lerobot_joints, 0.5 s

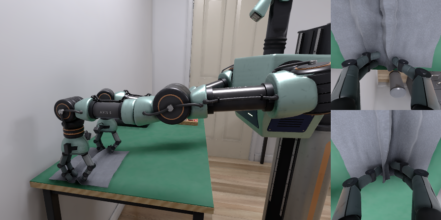R joints 63 -17 35 -8 -98 23, 669 -62 16, 2 0 -100, 99 -15 2, 23, tips 0 -17 142, 12 18 144, -12 27 145. L joints 75 -9 13 -3 -88 0, 699 137 15, 1 0 -100, -99 15 -1, 27, tips 0 22 143, 12 -20 144, -12 -24 145. Torso joints 551. Base. Camera 388 658 386, 4 -97 -24, -100 -5 2
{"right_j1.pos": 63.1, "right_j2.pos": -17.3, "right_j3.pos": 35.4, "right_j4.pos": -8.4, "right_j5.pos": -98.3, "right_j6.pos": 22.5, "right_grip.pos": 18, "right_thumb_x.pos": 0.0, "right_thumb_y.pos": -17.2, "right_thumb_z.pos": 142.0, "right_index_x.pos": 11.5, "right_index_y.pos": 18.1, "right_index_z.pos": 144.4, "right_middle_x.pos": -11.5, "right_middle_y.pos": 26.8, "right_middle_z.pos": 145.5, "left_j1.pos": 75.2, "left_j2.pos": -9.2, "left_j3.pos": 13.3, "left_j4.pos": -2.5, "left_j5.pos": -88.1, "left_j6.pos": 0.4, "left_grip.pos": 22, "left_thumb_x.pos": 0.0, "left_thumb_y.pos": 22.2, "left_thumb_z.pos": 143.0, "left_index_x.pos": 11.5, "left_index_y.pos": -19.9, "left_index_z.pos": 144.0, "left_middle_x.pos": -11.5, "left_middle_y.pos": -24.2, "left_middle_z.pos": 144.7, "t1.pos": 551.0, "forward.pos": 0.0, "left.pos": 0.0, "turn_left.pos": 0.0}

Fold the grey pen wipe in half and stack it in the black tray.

{"right_j1.pos": 62.7, "right_j2.pos": -17.2, "right_j3.pos": 35.2, "right_j4.pos": -8.0, "right_j5.pos": -98.2, "right_j6.pos": 22.5, "right_grip.pos": 1, "right_thumb_x.pos": 0.0, "right_thumb_y.pos": -9.5, "right_thumb_z.pos": 141.8, "right_index_x.pos": 11.5, "right_index_y.pos": 9.7, "right_index_z.pos": 144.0, "right_middle_x.pos": -11.5, "right_middle_y.pos": 11.4, "right_middle_z.pos": 144.2, "left_j1.pos": 75.9, "left_j2.pos": -9.1, "left_j3.pos": 11.1, "left_j4.pos": -2.3, "left_j5.pos": -86.5, "left_j6.pos": 0.4, "left_grip.pos": 0, "left_thumb_x.pos": 0.0, "left_thumb_y.pos": 10.3, "left_thumb_z.pos": 142.1, "left_index_x.pos": 11.5, "left_index_y.pos": -8.9, "left_index_z.pos": 143.6, "left_middle_x.pos": -11.5, "left_middle_y.pos": -10.8, "left_middle_z.pos": 144.3, "t1.pos": 550.9, "forward.pos": 0.0, "left.pos": -0.1, "turn_left.pos": 0.0}
